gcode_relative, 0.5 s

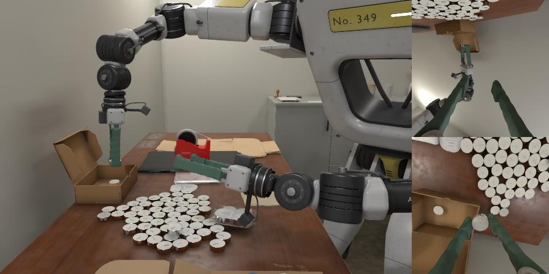R 558 -553 146, 7 -1 -100, 34 94 1, 36. L 534 -218 211, 33 -94 9, 91 34 23, 54. Camera 972 341 439, -64 -73 -23, -75 66 -1

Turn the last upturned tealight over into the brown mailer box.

T1 G91 G1 X-3.1 Y-79.7 Z-38.9 A1.2 B3.6 C-13.6 S29.8
